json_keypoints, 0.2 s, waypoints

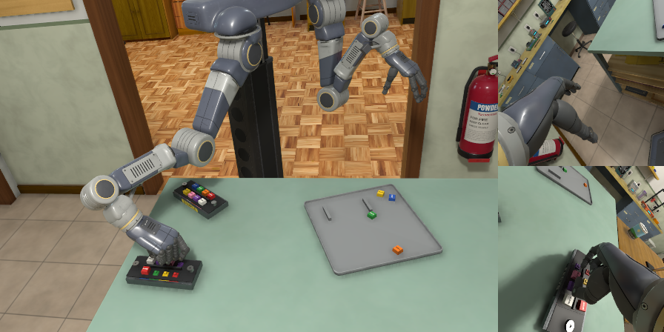R 235 -678 40, 0 0 -100, 88 47 0, 11, tips 17 28 107, 18 64 108, 6 45 63, -10 43 56, -22 42 51. L 371 200 138, 0 0 -100, -100 0 0, 96, tips 15 12 123, 21 -106 124, 4 -106 125, -13 -107 122, -28 -104 102. Base. Camera 940 -1014 775, -62 56 -55, 72 68 -12
{"right": {"points": [234.8, -677.9, 159.5, 221.3, -685.6, 39.5, 248.9, -670.8, 39.6], "thumb": [17.3, 28.1, 106.8], "index": [18.0, 63.8, 108.2], "middle": [6.3, 45.0, 62.8], "ring": [-10.1, 42.9, 55.9], "little": [-22.0, 42.2, 50.9]}, "left": {"points": [370.8, 199.4, 257.8, 312.6, 199.8, 137.9, 428.6, 199.9, 137.7], "thumb": [15.1, 12.0, 123.1], "index": [21.1, -105.7, 124.2], "middle": [4.0, -106.2, 125.3], "ring": [-12.5, -106.9, 121.5], "little": [-28.1, -104.4, 102.2]}, "base": [0.0, 0.0, 0.000]}

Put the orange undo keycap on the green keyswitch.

{"right": {"points": [258.6, -656.4, 179.5, 244.7, -662.0, 59.5, 272.8, -651.4, 59.5], "thumb": [17.3, 29.1, 106.7], "index": [18.0, 64.8, 108.2], "middle": [6.3, 43.0, 69.8], "ring": [-10.0, 40.9, 61.9], "little": [-21.0, 40.2, 55.9]}, "left": {"points": [370.8, 199.8, 257.8, 312.6, 200.2, 137.9, 428.6, 200.2, 137.7]}, "base": [0.0, 0.1, 0.000]}
